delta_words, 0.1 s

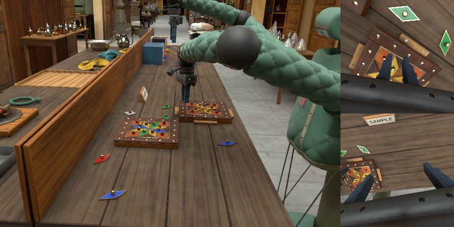R 21 187 1621, 0 100 0, -6 0 100, 110. L 81 415 1312, 0 100 0, -31 0 95, 22. Base. Camera 1318, 1 35 94, 100 -3 0

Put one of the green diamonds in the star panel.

R left 1 L left 51 down 4 near 17 cw 3 B500500500
